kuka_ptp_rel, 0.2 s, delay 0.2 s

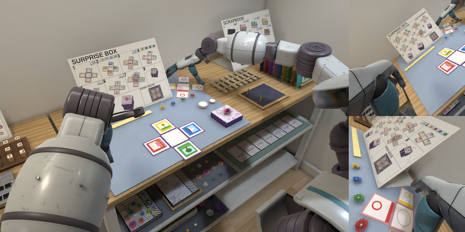R joints 130 35 -99 62 109 -46 -22, 1006 -198 855, 6 3 -100, 74 66 7, 119, tips 22 -44 131, 34 161 136, 6 160 147. L joints 152 87 -92 126 86 -76 30, 602 401 1029, 0 0 -100, -99 17 0, 35, tips 23 -20 140, 23 -96 142, 9 -54 93. Torso joints 274. Base. Camera 67 549 1548, 64 -47 -61, -59 -81 0

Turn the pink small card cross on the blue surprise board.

R: PTP_REL {A1 -0.66, A2 0.10, A3 0.04, A4 0.47, A5 -0.59, A6 0.67, A7 0.36}
